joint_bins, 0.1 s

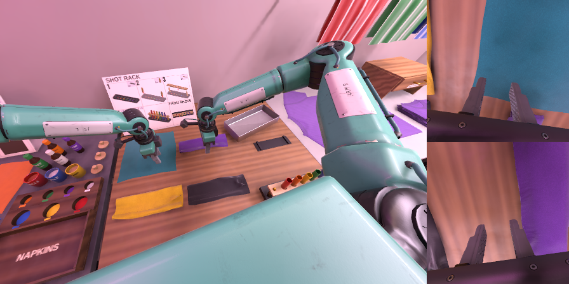R joints 101 35 -119 110 -84 63 -14, 519 -138 887, -6 7 -100, 99 -11 -6, 35. L joints 103 25 -122 103 -79 59 -25, 543 83 886, -5 -6 -100, 99 -10 -4, 35. Torso joints 633. Base. Camera 129 -28 1419, 60 -22 -77, -35 -94 0

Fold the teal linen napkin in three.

127 119 129 126 126 127 136 80 129 137 126 132 125 128 122 82 129 128 128 128
